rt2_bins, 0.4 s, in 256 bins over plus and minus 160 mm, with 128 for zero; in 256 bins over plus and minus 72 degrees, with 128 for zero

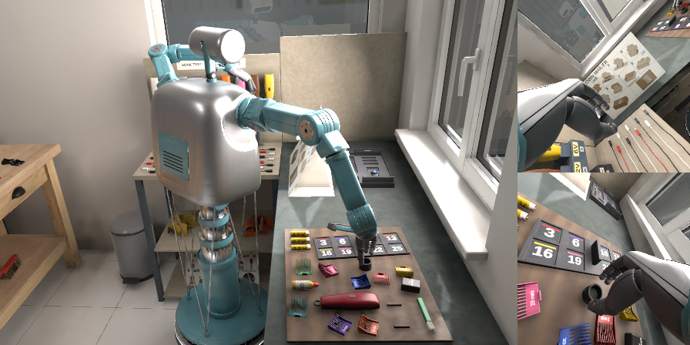R 51 -673 56, 0 0 -100, 98 21 0, 46, tips 15 16 125, 21 78 125, 4 78 126. L 372 160 353, 0 0 -100, -58 82 0, 30, tips 15 -25 125, 21 -69 125, 4 -69 125. Base. Camera -927 -1205 878, 64 64 -44, 69 -72 -5

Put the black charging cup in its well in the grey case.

0 128 128 112 128 128 128 132 128 128 128 128 128 128 128 128 128 128 128 128 128 128 128 176 128 128 128 128 128 128 128 128 128 128 128 128
